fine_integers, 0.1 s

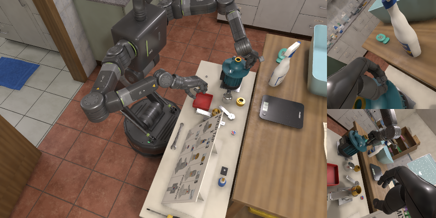R 435 -156 1063, 46 8 -88, 45 84 31, 35, tips 15 22 124, 23 72 126, 6 72 125, -10 40 66, -21 39 59. L 562 228 974, 0 0 -100, -26 -97 0, 7, tips 14 -35 124, 24 -56 125, 6 -58 125, -10 -42 58, -22 -41 53. Base. Camera 708 -831 1976, -33 46 -82, 85 53 -4
43540,-15616,106263,7409,25848,2869,3526,1513,2169,12429,2347,7204,12586,601,7186,12528,-984,3992,6641,-2081,3896,5938,56170,22847,97353,31112,-4104,56,656,1436,-3535,12423,2352,-5561,12464,627,-5821,12452,-1009,-4171,5842,-2170,-4102,5308,0,0,0

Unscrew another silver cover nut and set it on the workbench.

43592,-15608,106345,7402,25843,2876,3571,1526,2114,12454,2343,7199,12588,598,7204,12534,-1067,4000,6600,-2106,3828,5950,56236,22951,97350,31011,5321,-50,0,1523,-4228,12223,2310,-5401,12482,628,-5701,12404,-1027,-4197,5878,-2134,-4107,5307,0,5,0
